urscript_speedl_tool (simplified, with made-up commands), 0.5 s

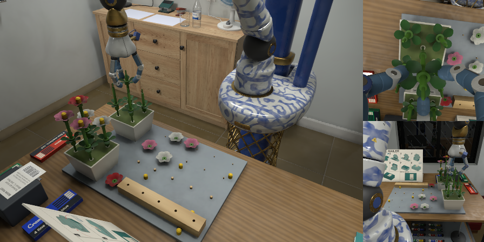R -187 410 781, 0 100 0, 57 0 -82, 43, tips 0 -29 147, 25 15 147, -27 15 147. Base. Camera 1426, 0 60 80, 100 1 0

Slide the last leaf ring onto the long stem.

speedl(in_tool([0.000, -0.001, 0.099, 0.00, 0.00, 0.00]), a=5)
rq_move(204)
set_thumb([0.000, 0.000, 0.000])
set_index([0.000, 0.000, 0.000])
set_middle([0.000, 0.000, 0.000])
set_base([0.000, 0.000, 0.000])
